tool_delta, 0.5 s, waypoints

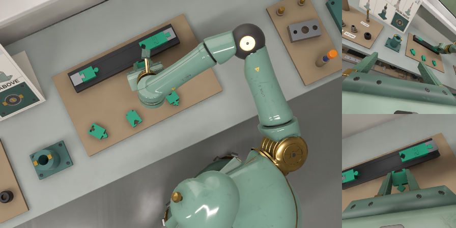R -106 1279 311, -19 80 57, 94 -1 33, 36. L -319 1131 -217, -27 55 79, 83 -27 48, 110. Base. Camera 1363, -1 99 12, 100 1 0

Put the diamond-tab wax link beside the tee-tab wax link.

R514497507525496466465 L500500500 B500500500
